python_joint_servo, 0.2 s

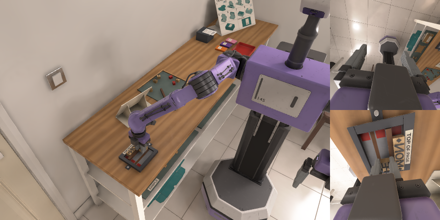R joints 107 -4 -43 85 78 -58 -47, 492 -470 43, -1 0 -100, -1 -100 0, 24. L joints 146 8 26 56 18 -117 55, 573 191 469, 0 0 -100, 0 -100 0, 94. Torso joints 781. Base. Camera 1018 36 1033, -58 -40 -71, -57 82 0
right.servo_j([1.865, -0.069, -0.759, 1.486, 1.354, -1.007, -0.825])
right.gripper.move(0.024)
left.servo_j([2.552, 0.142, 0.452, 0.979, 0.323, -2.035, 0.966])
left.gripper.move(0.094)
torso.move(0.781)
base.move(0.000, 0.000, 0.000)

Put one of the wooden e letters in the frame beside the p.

right.servo_j([1.850, -0.060, -0.750, 1.478, 1.357, -0.989, -0.835])
right.gripper.move(0.019)
left.servo_j([2.553, 0.143, 0.452, 0.981, 0.322, -2.034, 0.965])
